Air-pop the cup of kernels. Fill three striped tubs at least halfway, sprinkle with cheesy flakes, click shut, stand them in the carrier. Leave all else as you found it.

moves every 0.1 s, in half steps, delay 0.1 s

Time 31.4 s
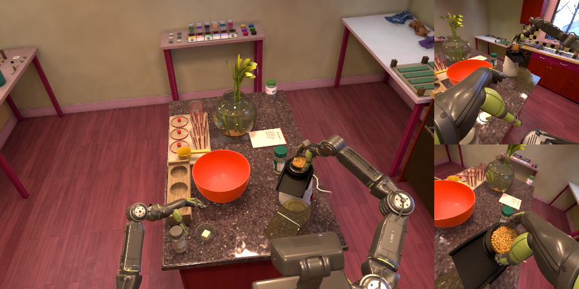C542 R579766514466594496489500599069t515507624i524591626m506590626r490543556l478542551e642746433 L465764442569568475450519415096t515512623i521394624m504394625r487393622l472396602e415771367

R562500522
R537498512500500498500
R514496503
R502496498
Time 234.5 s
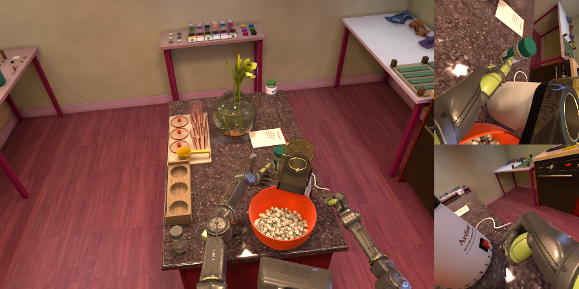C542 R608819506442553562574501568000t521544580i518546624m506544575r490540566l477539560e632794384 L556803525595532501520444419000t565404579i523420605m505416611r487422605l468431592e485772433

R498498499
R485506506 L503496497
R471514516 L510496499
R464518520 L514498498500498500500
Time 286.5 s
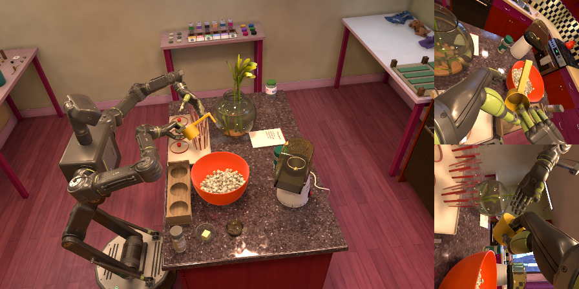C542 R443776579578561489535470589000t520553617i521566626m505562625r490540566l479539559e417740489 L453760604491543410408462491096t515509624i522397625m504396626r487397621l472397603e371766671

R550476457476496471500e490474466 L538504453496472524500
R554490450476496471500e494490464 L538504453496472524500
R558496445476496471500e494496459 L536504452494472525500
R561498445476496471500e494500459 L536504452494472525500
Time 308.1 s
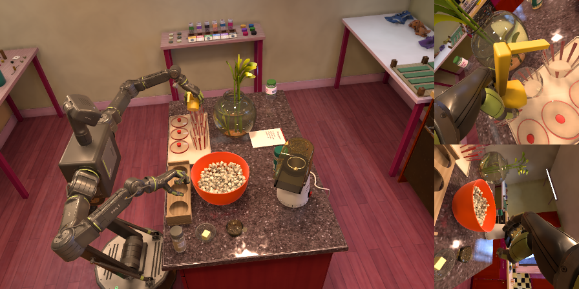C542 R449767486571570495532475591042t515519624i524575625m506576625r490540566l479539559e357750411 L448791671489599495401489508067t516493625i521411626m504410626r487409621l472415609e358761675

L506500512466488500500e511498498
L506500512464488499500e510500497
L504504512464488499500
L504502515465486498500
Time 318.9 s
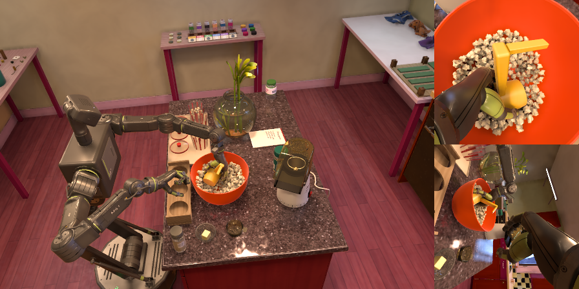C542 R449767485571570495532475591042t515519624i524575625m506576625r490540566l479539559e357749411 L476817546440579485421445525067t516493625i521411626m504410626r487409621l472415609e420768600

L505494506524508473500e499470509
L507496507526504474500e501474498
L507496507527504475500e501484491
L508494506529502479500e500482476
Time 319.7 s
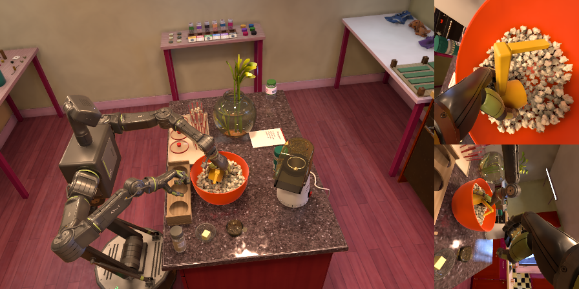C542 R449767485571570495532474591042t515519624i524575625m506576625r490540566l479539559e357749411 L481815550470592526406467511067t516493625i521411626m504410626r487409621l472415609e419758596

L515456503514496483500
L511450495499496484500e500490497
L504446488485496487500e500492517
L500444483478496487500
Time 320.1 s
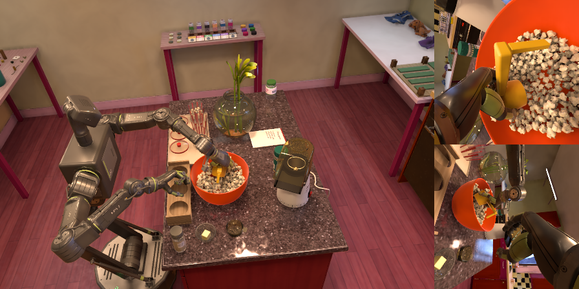C542 R449767485571570495532475591042t515519624i524575625m506576625r490540566l479539559e357749411 L485807550480592534403477505067t516493625i521411626m504410626r487409621l472415609e419754592

L499444480475498487500
L498450482476498488500
L498460486481500492500
L497476493489500495500
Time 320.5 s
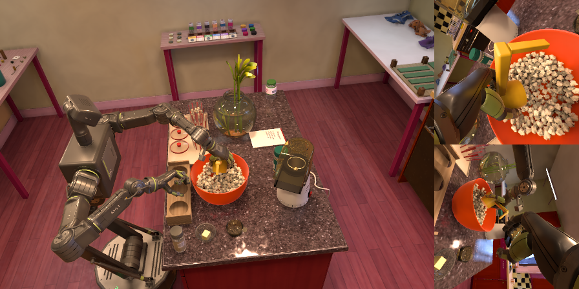C542 R449767485571570495532475591042t515519624i524575625m506576625r490540566l479539559e357749411 L486796545488598518401487505067t516493625i521411626m504410626r487409621l472415609e419751598

hold
hold
hold
hold
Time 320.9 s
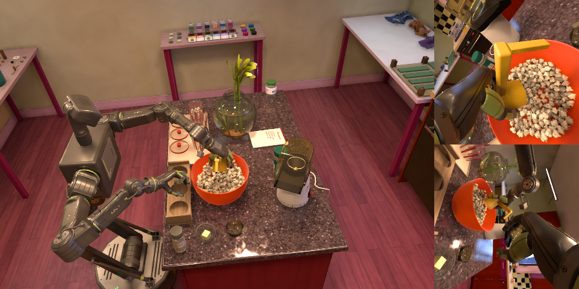C542 R449767485571570495532474591042t515519624i524575625m506576625r490540566l479539559e357749411 L486794544490599513401490506067t516493625i521411626m504410626r487409621l472415609e418750600

hold
L498498503
L499498504
hold
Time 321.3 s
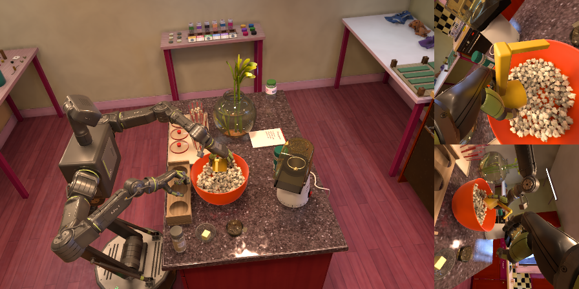C542 R449767485571570495532474591042t515519624i524575625m506576625r490540566l479539559e357749411 L486794544490599513401489506067t516493625i521411626m504410626r487409621l472415609e418750600

hold
hold
hold
L496496502
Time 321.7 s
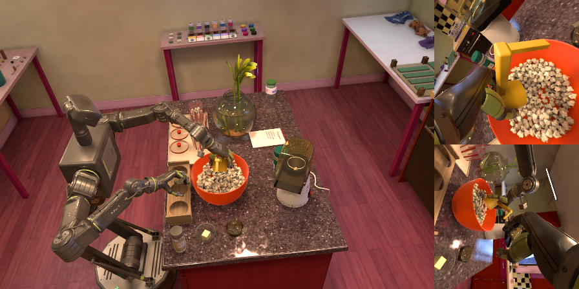C542 R449767485571570495532475591042t515519624i524575625m506576625r490540566l479539559e357749411 L486794544490599513401489506067t516493625i521411626m504410626r487409621l472415609e418750600

L497492505506502499500
L498486510511502498500
L497480515519504497500
L498476520528508495500
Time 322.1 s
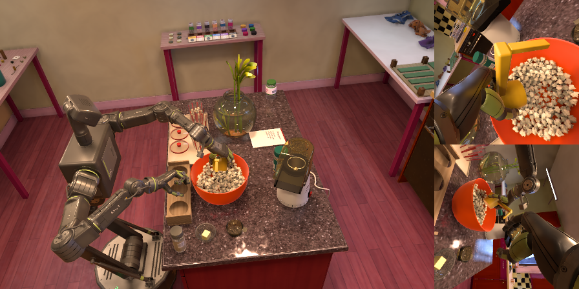C542 R449767485571570495532475591042t515519624i524575625m506576625r490540566l479539559e357749411 L486793545491598517401490507067t516493625i521411626m504410626r487409621l472415609e418749599

L497474522533508494500
L497472525536508494500
L496472527536508494500
L491474530531508495500e493476493
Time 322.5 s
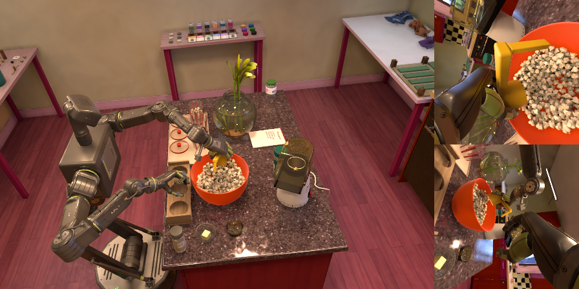C542 R449767485571570495532474591042t515519624i524575625m506576625r490540566l479539559e357749411 L487788550497591540401492510067t516493625i521411626m504410626r487409621l472415609e417745595

L480482547522506496500e493476527
L466488566514504498500e491480565
L454494583504502498500e489486592
L446498591497502500500e481490607
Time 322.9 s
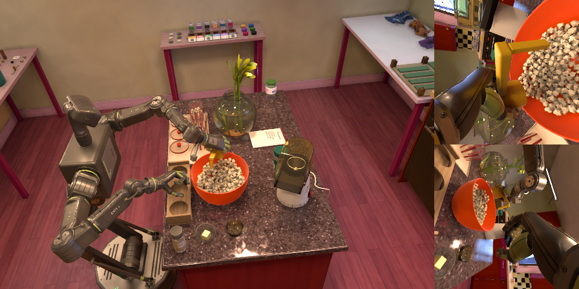C542 R449767485571570495532474591042t515519624i524575625m506576625r490540566l479539559e357749411 L483783560502583556401493513067t516493625i521411626m504410626r487409621l472415609e416740602

L442498594e471490607
L440500592496500502500
L441500591496500502500
L442500594
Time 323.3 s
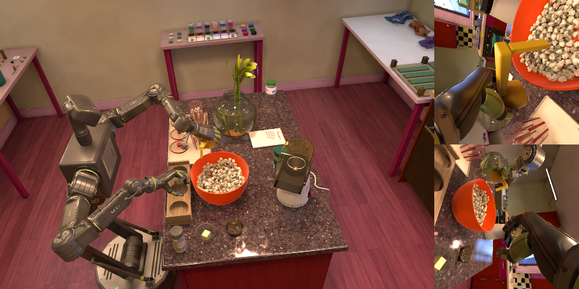C542 R449767486571570495532475591042t515519624i524575625m506576625r490540566l479539559e357749411 L471784580502583555401493515067t516493625i521411626m504410626r487409621l472415609e410738626

L443500595496500502500
L443502595e436510592
L448502598494500501500e429514587
L457504599492500501500e424526584
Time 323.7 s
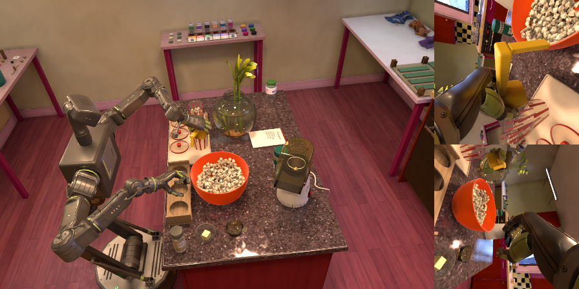C542 R449767485571570495532474591042t515519624i524575625m506576625r490540566l479539559e357749411 L459785600502585553401493515067t516493625i521411626m504410626r487409621l472415609e397740647

L469508603488500504500e420532576
L480512606487500505500
L486512607485500504500
L488512601482500505500
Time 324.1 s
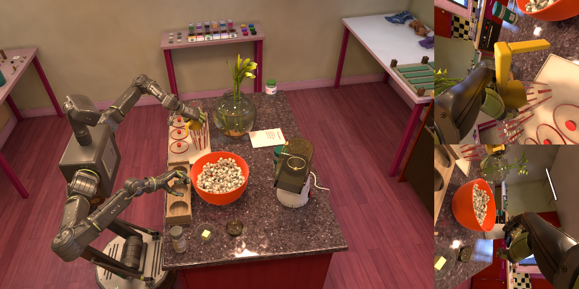C542 R449767486571570495532474591042t515519624i524575625m506576625r490540566l479539559e357749411 L452787622500589546402492516067t516493625i521411626m504410626r487409621l472415609e380747664

L491508579478498504500
L495506555474498506500
L500502532470498508500
L501498513468496507500
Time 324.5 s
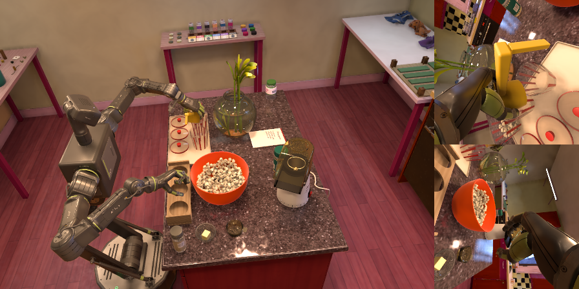C542 R449767486571570495532475591042t515519624i524575625m506576625r490540566l479539559e357749411 L450790639497595530402491517067t516493625i521411626m504410626r487409621l472415609e366754672

L500498503481498503500
hold
hold
L497496498500498500500
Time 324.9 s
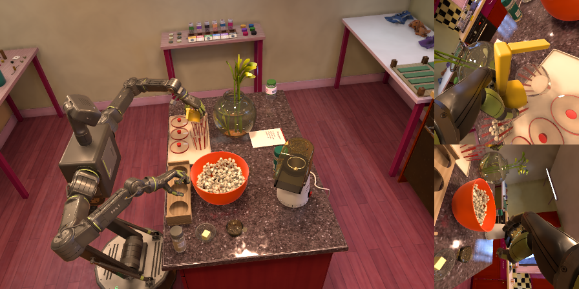C542 R449767486571570495532475591042t515519624i524575625m506576625r490540566l479539559e357749411 L451790641493599515402490517067t516493625i521411626m504410626r487409621l472415609e364756672

hold
L498496499500500500500
hold
hold
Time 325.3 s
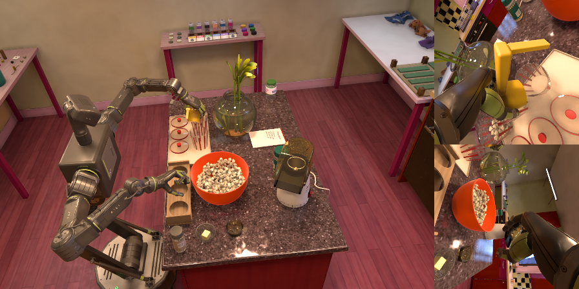C542 R449767486571570495532475591042t515519624i524575625m506576625r490540566l479539559e357749411 L451790640493599515402490517067t516493625i521411626m504410626r487409621l472415609e365755672

L499500502486498502500
L500500507469498505500
L502502511464498506500
L502502511464496506500
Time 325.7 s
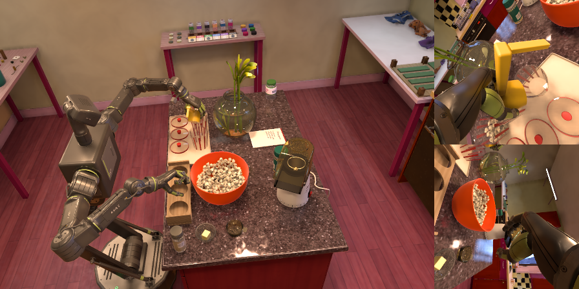C542 R449767486571570495532475591042t515519624i524575625m506576625r490540566l479539559e357749411 L451790640491599504402490517067t516493625i521411626m504410626r487409621l472415609e364756673

L502502511464496506500
L501502513464496506500
L502502514464496506500e497502500
L502502514465496505500
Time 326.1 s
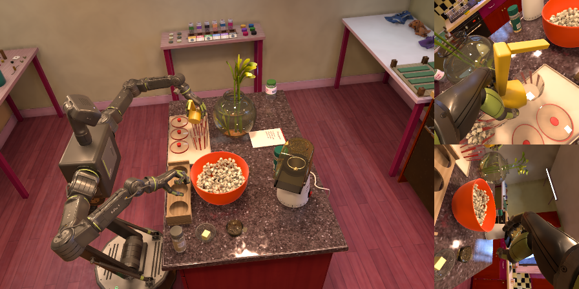C542 R449767486571570495532475591042t515519624i524575625m506576625r490540566l479539559e357749411 L452791642485596477402489517067t516493625i521411626m504410626r487409621l472415609e363758673

L502500514465498505500
L501502516464498506500
L501502516464496506500
L501502516465496505500
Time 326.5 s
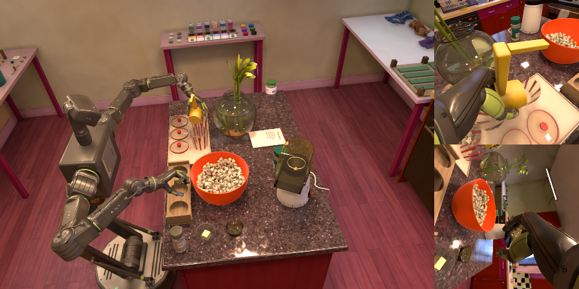C542 R449767486571570495532475591042t515519624i524575625m506576625r490540566l479539559e357749411 L453792645482586451402490518067t516493625i521411626m504410626r487409621l472415609e363760673

L501500516463496504500
L501500516463496504500
L500500517463496504500
L500498517463496504500
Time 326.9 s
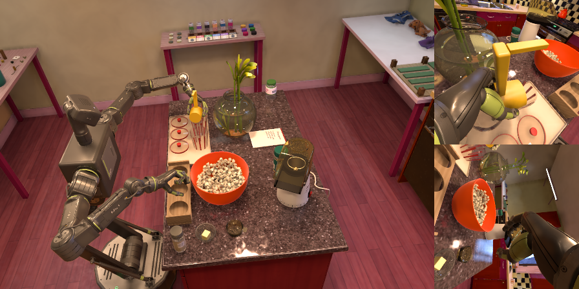C542 R449767486571570495532475591042t515519624i524575625m506576625r490540566l479539559e357749411 L453792648481568429402491518067t516493625i521411626m504410626r487409621l472415609e365762673

L501498516465498505500
L501496516465498505500
L500496517463496504500e521536488
L499494516463496504500e522540489
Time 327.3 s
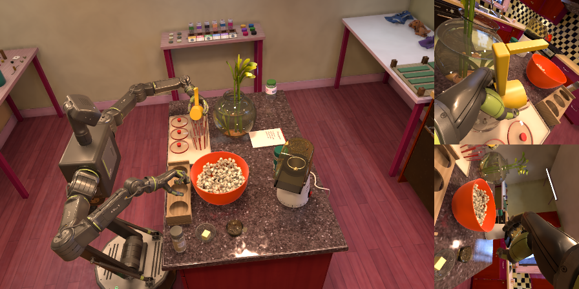C542 R449767486571570495532475591042t515519624i524575625m506576625r490540566l479539559e357749411 L454791651481546413402493518067t516493625i521411626m504410626r487409621l472415609e370766671

L497494515463496504500e522538489
L500490514464496502500e525538486
L498490513464498502500e525540481
L499490512467498501500e521534481
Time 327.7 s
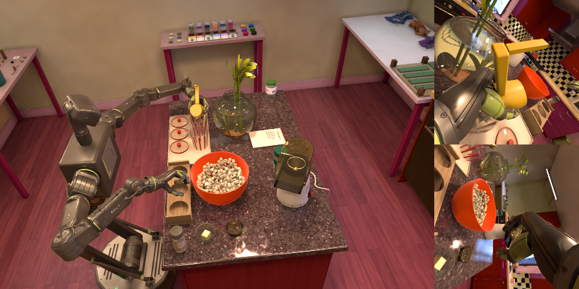C542 R449767486571570495532475591042t515519624i524575625m506576625r490540566l479539559e357749411 L455789655483520403401495517067t516493625i521411626m504410626r487409621l472415609e374775668

L499490509474498502500e516528484
L497492505484498501500
L497496500492500501500
hold
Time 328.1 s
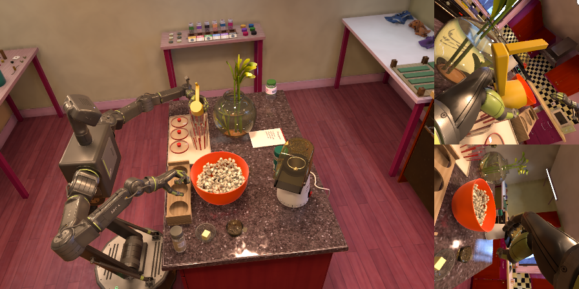C542 R449767486571570495532475591042t515519624i524575625m506576625r490540566l479539559e357749411 L455787657484500401401497516067t516493625i521411626m504410626r487409621l472415609e377781666

hold
hold
hold
L497496498
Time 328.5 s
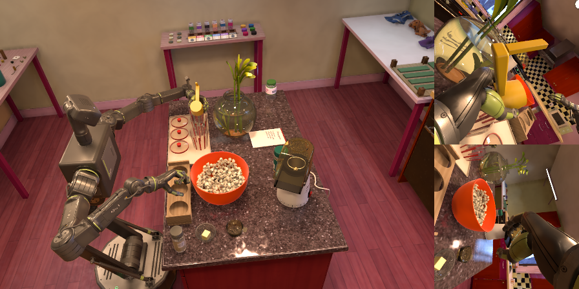C542 R449767486571570495532475591042t515519624i524575625m506576625r490540566l479539559e357749411 L455787657484499401401497516067t516493625i521411626m504410626r487409621l472415609e378781665

hold
L497494493506500499500
L499488487514502498500
L499480480521504498500e488492506
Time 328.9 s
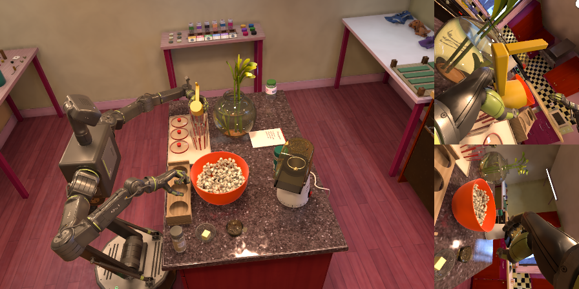C542 R449767486571570495532475591042t515519624i524575625m506576625r490540566l479539559e357749411 L455786657484500401401497516067t516493625i521411626m504410626r487409621l472415609e378781666

L500474473531506497500e488492506
L500472468537506496500e487486508
L500470466537506496500e493480510
L500472461535506495500
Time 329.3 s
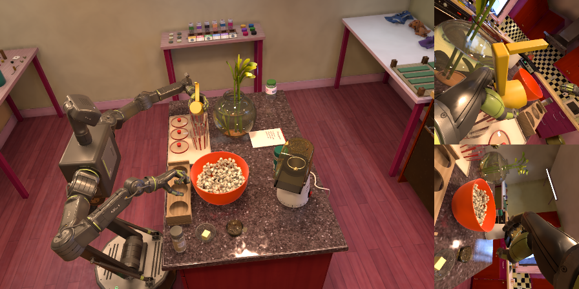C542 R449767486571570495532475591042t515519624i524575625m506576625r490540566l479539559e357749411 L455783652480522404402495519067t516493625i521411626m504410626r487409621l472415609e375778667

L500472454533506494500
L503476436529506496500
L506482411527506497500
L507486395522506496500
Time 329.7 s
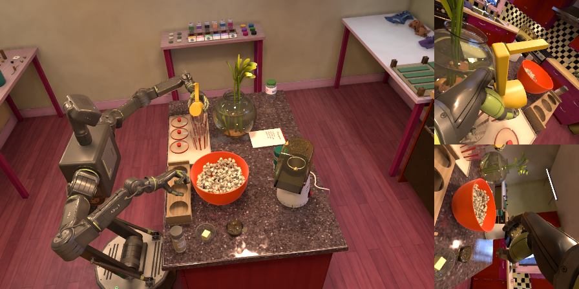C542 R449767486571570495532475591042t515519624i524575625m506576625r490540566l479539559e357749411 L456779642477545414403493522067t516493625i521411626m504410626r487409621l472415609e373774669

L508488388521506495500
L508488388519506497500e521492490
L508486388519506497500e532486486
L511490390518504495500
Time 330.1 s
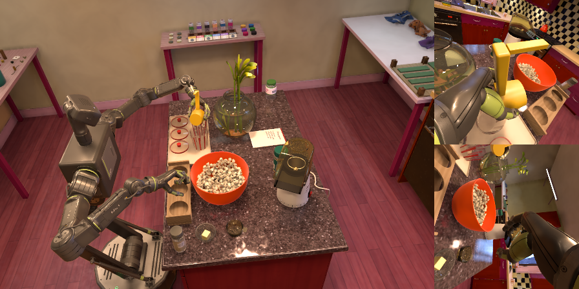C542 R449767486571570495532475591042t515519624i524575625m506576625r490540566l479539559e357749411 L458777619474559424404492526067t516493625i521411626m504410626r487409621l472415609e375773668

L517496392515502496500
L523500394513498499500
L525502395510496500500
L527504395508496499500
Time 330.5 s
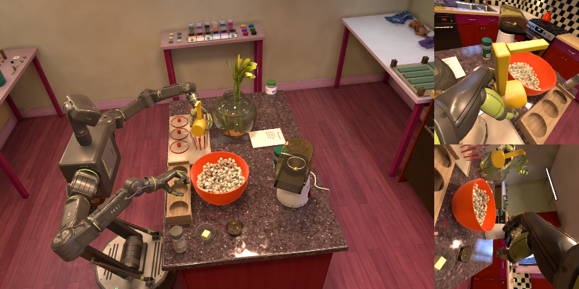C542 R449767486571570495532475591042t515519624i524575625m506576625r490540566l479539559e357749411 L461777595474569432404490526067t516493625i521411626m504410626r487409621l472415609e385772662

L529504396508494499500e554486455
L526504396510494497500
L526502396510494497500
L527504395508494499500
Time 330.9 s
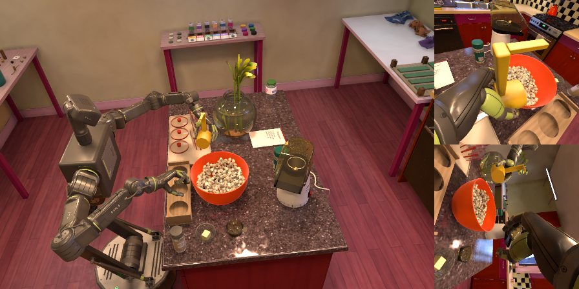C542 R449767486571570495532475591042t515519624i524575625m506576625r490540566l479539559e357749411 L468779573477574436403490522067t516493625i521411626m504410626r487409621l472415609e397769652

L528504397508494499500
L528506397508496499500
Re502500501 L528506397508494499500e548476414
L525504398508494499500
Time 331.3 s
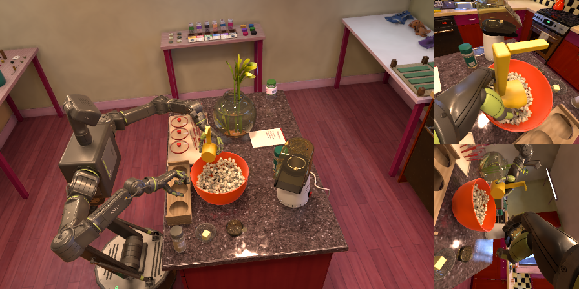C542 R449767485571570495532475591042t515519624i524575625m506576625r490540566l479539559e357749411 L475781550480578441402489518067t516493625i521411626m504410626r487409621l472415609e410766636

L525502398510494497500
L526510403508496499500
L524524414506496502500e520484409
L521546439501498506500
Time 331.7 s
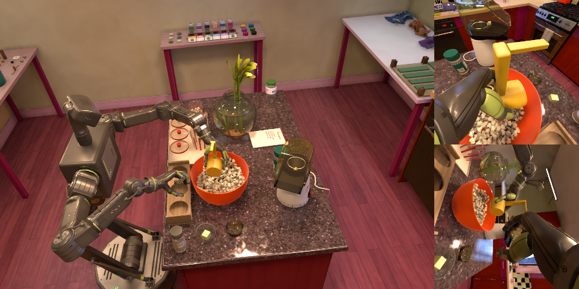C542 R449767485571570495532475591042t515519624i524575625m506576625r490540566l479539559e357749411 L481783527483582446402489514067t516493625i521411626m504410626r487409621l472415609e418762615

L515576469495504511500
L509598491490506515500
L507592500490506515500
L503566502493504510500
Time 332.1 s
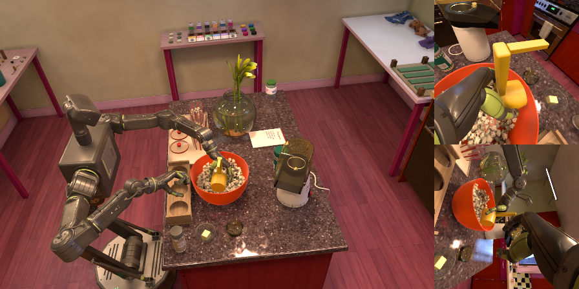C542 R449767485571570495532474591042t515519624i524575625m506576625r490540566l479539559e357748411 L485798518475579444403481516067t516493625i521411626m504410626r487409621l472415609e419768604

L499528502
hold
L496496502500500500500
hold
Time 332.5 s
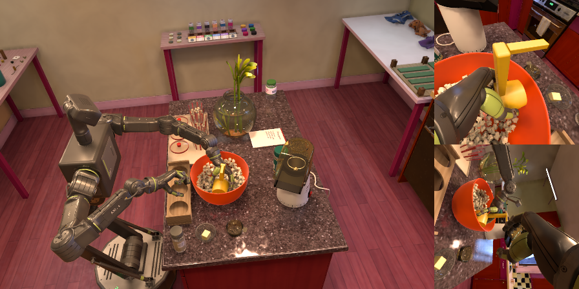C542 R449767485571570495532474591042t515519624i524575625m506576625r490540566l479539559e357749411 L485807517471576442404477519067t516493625i521411626m504410626r487409621l472415609e419774602

hold
hold
L500520507495502504500
L502544514493504507500
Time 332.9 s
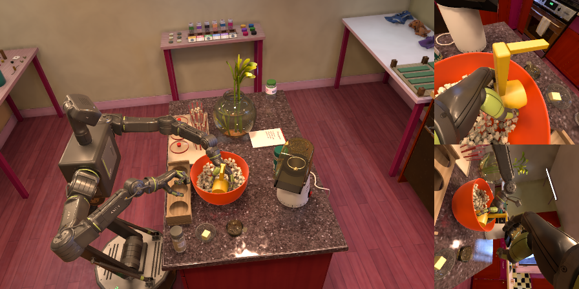C542 R449767485571570495532474591042t515519624i524575625m506576625r490540566l479539559e357748411 L485807517470576442404477519067t516493625i521411626m504410626r487409621l472415609e419774602

L503554519493504507500
L502550521497504505500
L503546527
L504540532503502500500
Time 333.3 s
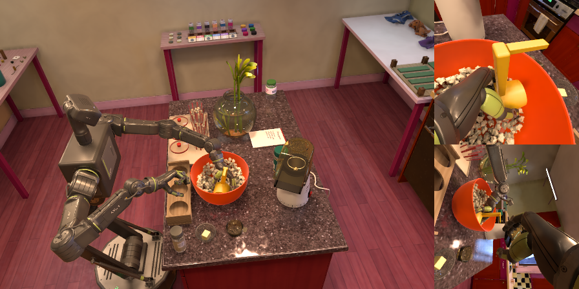C542 R449767485571570495532474591042t515519624i524575625m506576625r490540566l479539559e357748411 L486817521465572440406473523067t516493625i521411626m504410626r487409621l472415609e418780601

L505530542512502494500
L503516548520504489500
L501510554521508491500
L499506558522512496500
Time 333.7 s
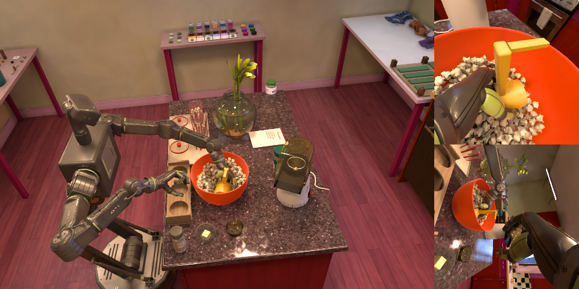C542 R449767485571570495532474591042t515519624i524575625m506576625r490540566l479539559e357748411 L488823529467578446406476523067t518494625i522411626m504411625r487410621l472415609e417782604

L496504558522514500500
L495500555520514502500
L494494547524510497500e505470511
L492488539527506490500e502470521
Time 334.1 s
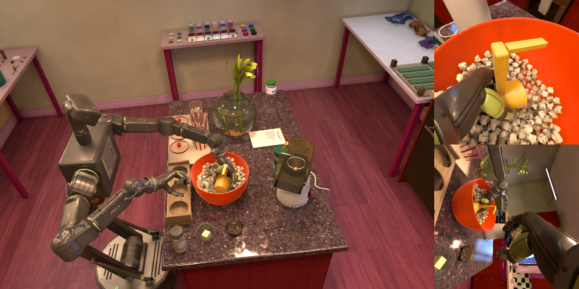C542 R449767485571570495532474591042t515519624i524575625m506576625r490540566l479539559e357748411 L488824540464585462408473528067t517493625i522411626m504410626r487410621l472415609e418779607

L493482527528502481500
L493482517527500475500
L493480510526500474500
L493482507526500474500
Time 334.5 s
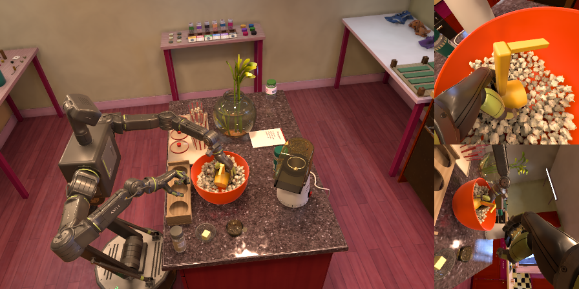C542 R449767485571570495532475591042t515519624i524575625m506576625r490540566l479539559e357748411 L487822547475595481405480525067t517493625i521411626m504410626r487410621l472415609e418773613

L492482504526500474500
L492486504528498478500
L495488504529494483500
L496486502530492485500
